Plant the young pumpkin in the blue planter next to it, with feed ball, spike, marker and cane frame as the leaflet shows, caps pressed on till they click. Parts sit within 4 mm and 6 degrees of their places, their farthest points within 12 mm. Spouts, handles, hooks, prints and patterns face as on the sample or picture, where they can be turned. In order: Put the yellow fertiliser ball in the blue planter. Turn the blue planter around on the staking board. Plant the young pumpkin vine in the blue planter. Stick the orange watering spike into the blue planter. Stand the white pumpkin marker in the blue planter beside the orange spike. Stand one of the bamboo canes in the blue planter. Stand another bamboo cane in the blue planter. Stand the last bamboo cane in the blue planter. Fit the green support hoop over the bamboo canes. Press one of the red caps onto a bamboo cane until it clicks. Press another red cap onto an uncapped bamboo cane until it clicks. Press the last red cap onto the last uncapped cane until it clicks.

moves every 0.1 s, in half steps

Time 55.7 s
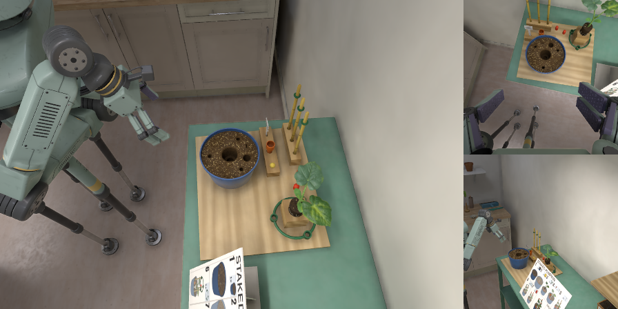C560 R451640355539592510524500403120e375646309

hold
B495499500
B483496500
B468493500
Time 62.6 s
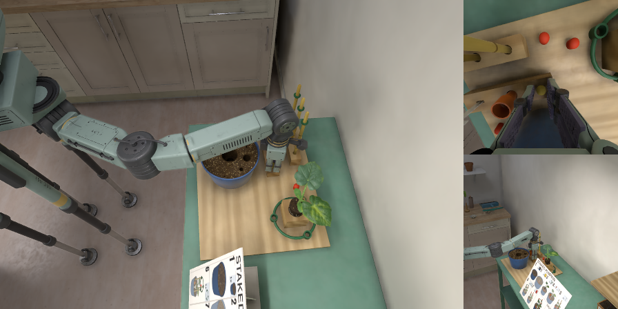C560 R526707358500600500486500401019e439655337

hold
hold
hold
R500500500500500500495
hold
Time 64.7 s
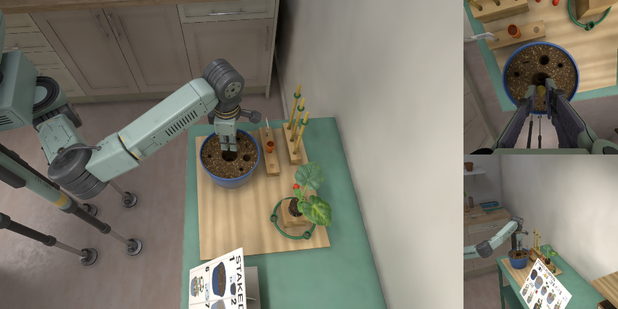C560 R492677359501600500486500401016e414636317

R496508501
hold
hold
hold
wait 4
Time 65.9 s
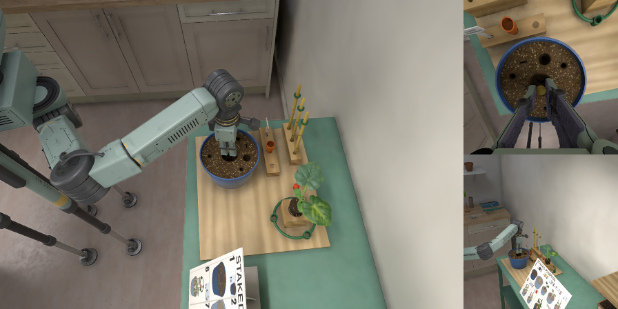C560 R492684359500600500486500401016e414639315

R500530500e502522491
R500524500
R500512500
hold
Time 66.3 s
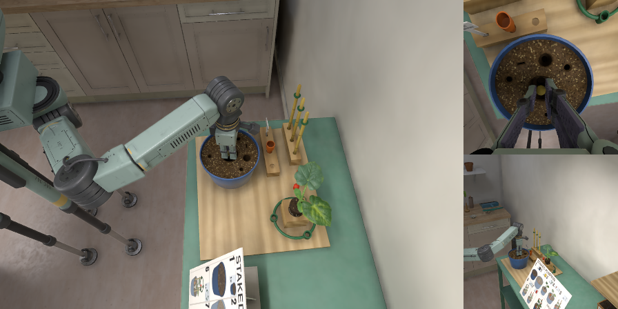C560 R492688359500600500486500401016e415642314

hold
R500500500500500500510
R500500500500500500508
hold
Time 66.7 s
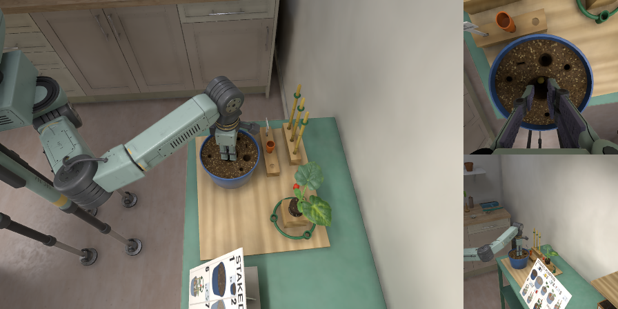C560 R492688359500600500486500401024e415642314

hold
hold
hold
hold
R498480501500498500500
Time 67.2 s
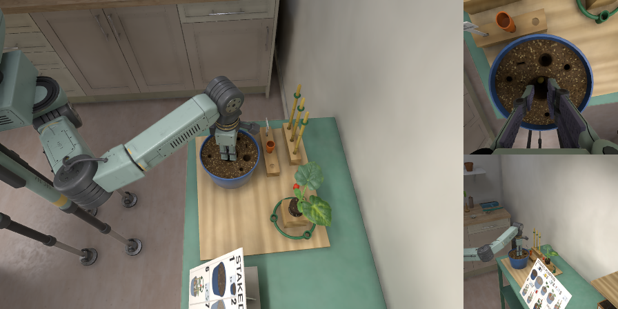C560 R492688359500600500486500401024e415642314

R497460503498494501500
R494454508496482499500
R490458515493472498500
R481460528494468500500
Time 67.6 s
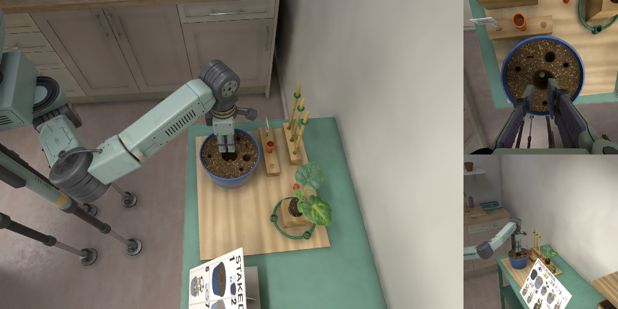C560 R490678362501600496501496400024e415638316

R474462542494468500500
R469468554491466498500
R466474557491466498500
R470484550492466500500
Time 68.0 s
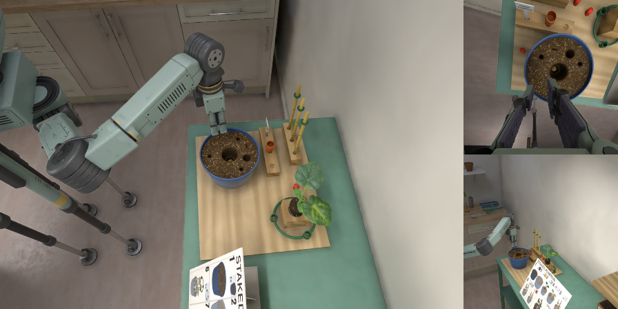C560 R483671373504599491526490404024e415633319

R478498535494466500500
R487512522494468500500
R493518512494470500500
R496522507496476499500
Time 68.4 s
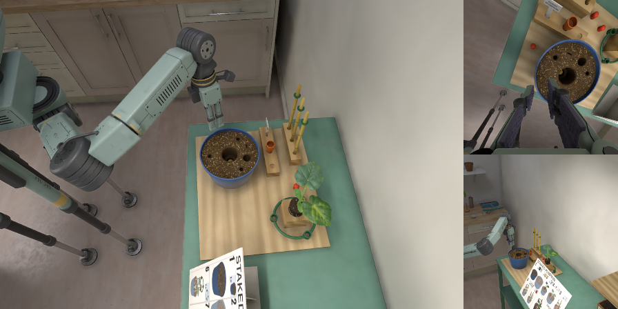C560 R480674378507599487548485414024e416633320

R497520505498486499500
R499514502
R500504500500498500500
hold
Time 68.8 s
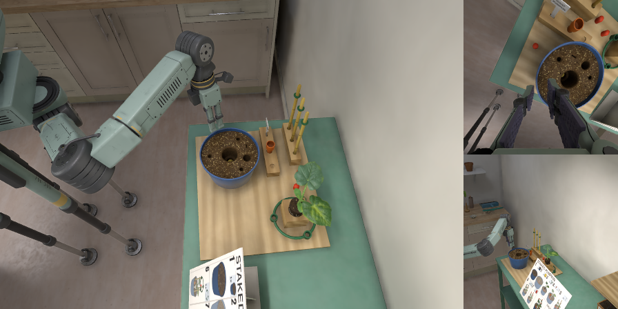C560 R480676378508599487552484416024e417634320

hold
hold
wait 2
R498522501
R499542502
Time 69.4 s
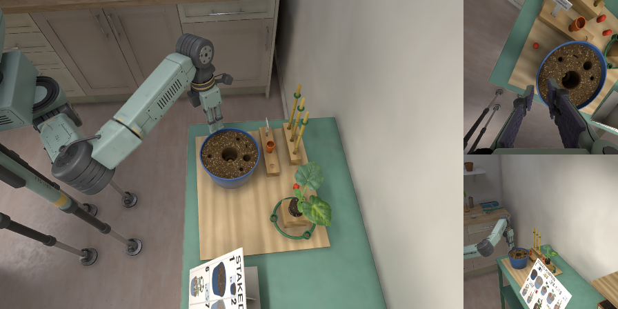C560 R480679378508599487552484416024e417635319

R500548500
R500542500
R498534501
R499524502
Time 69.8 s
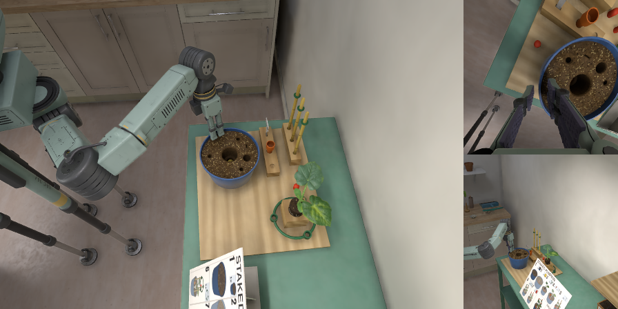C560 R480688378508599487552484416024e417639318

R500512500
hold
R500500500
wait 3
R500500500500500500482
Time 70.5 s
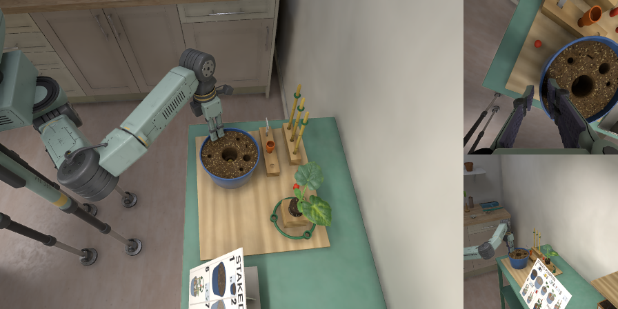C560 R480689378508599487552484416024e417640317

hold
hold
hold
hold
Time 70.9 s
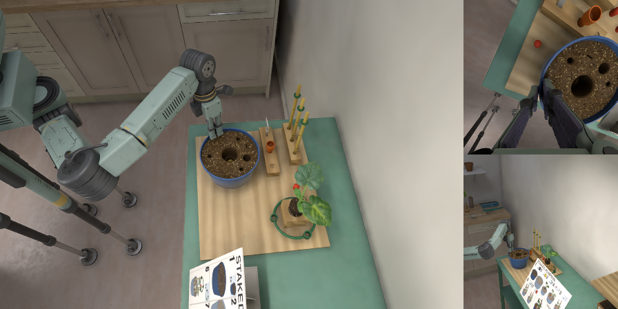C560 R480689378508599487552484416008e417640317

hold
hold
R500498500500500500497
hold
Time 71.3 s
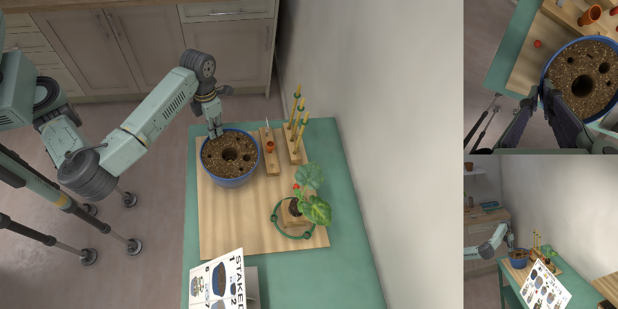C560 R480689378508599487551485416008e417640317

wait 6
R502496501
hold
hold
R507496504498506501500
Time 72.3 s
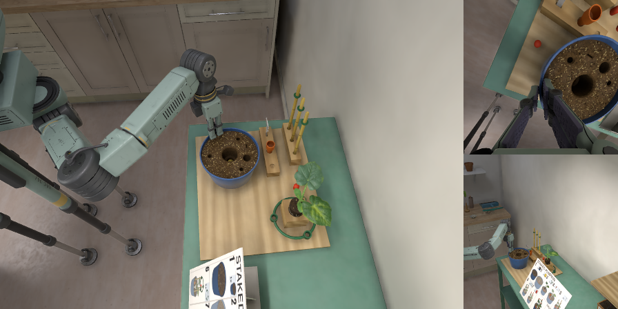C560 R480689378508599487551485415008e417640317

R512496507498514501500
R519496507498524501500
R523496508498532501500
R525498508498536499500
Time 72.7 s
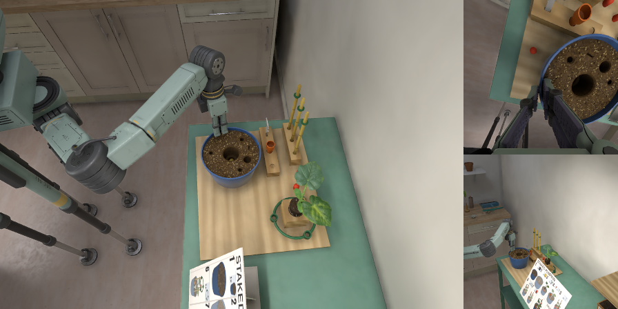C560 R484689381505599486534485407008e421639321

R527498507498538499500
R528498505498540499500
R528498503498540499500
R528498503498540499500
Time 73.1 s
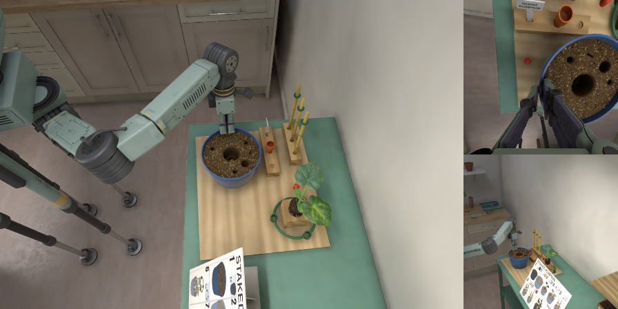C560 R491689382501599485508485401008e426637327

R527498501498540499500
R528498496498540499500
R528498495498540499500
R528498495498542499500
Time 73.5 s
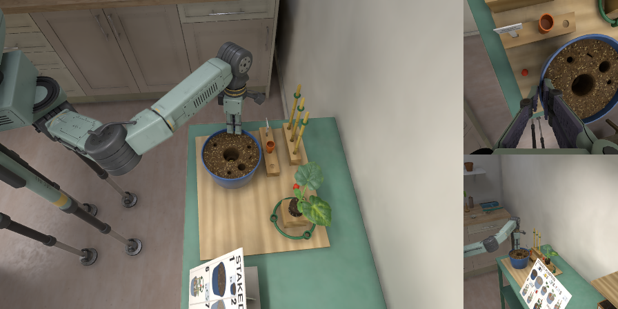C560 R497689381497599486481485403008e429637332

R525498493498540501500
R526498491498540501500
R526498489498540501500
R525498485498540501500
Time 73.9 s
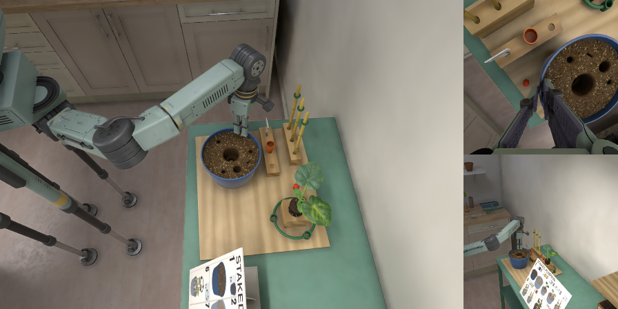C560 R503689379493599487455485412008e432638336

R522498483498540501500
R522498483498542501500
R520498482498540501500
R520498482498540501500
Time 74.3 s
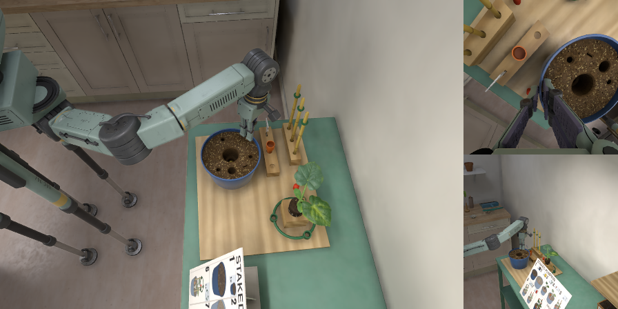C560 R507689375489599490433485428008e435639339

R519498480498540501500
R517500479498540501500
R515500477496540501500
R513500474496542501500
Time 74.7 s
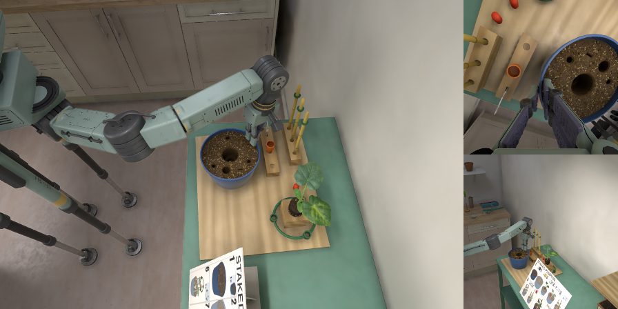C560 R511689371486599493415485450008e436640342

R513500474498540499500
R511500472498538501500
R509500473498540501500
R505500474498538501500
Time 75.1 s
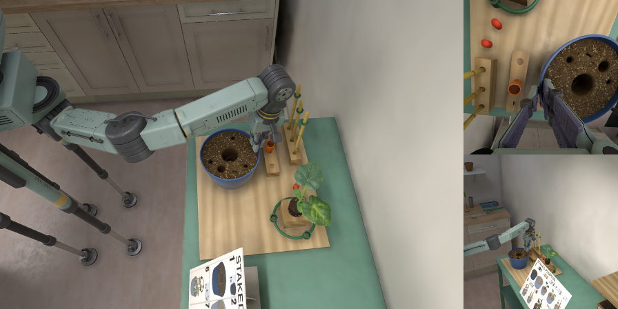C560 R514688365486599496404485474008e437640342

R505500474499538502500
R504500470499540502500
R502500470501542502500
R498500469500542500500
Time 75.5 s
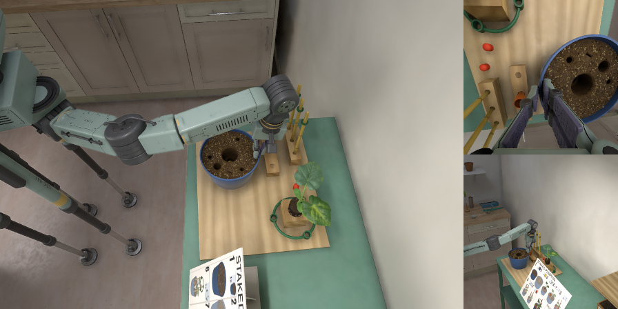C560 R514688359485599501401485502008e436641340

R496500470499540502500
R495500472499540502500
R495500472499540502500
R492500471499538502500
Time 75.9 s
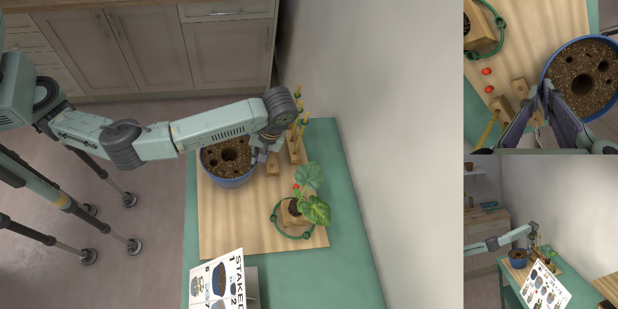C560 R513688353485599505405485529008e434641337

R491502474501538502500
R487502475500540500500
R485502475501540502500
R483502476499540502500
